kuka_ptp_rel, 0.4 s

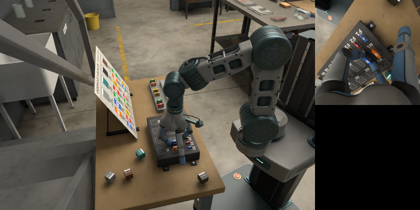R joints -22 59 -2 127 0 55 -21, 440 -105 69, 0 0 -100, 96 -28 0, 26, tips 0 -22 156, 109 0 150, 0 23 156, -109 0 150. Torso joints 551. Base. Camera 760 437 745, -33 -71 -62, -89 46 -5

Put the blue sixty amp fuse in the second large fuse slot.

PTP_REL {A1 4.50, A2 0.61, A3 -1.48, A4 -3.35, A5 -0.05, A6 4.87, A7 -5.06}
GRIP(31.9)
SET_thumb({thumb_x 0.0, thumb_y -3.7, thumb_z 0.2})
SET_index({index_x 3.4, index_y 0.0, index_z -3.2})
SET_middle({middle_x 0.0, middle_y 1.7, middle_z 0.2})
SET_ring({ring_x -3.8, ring_y 0.0, ring_z -2.5})
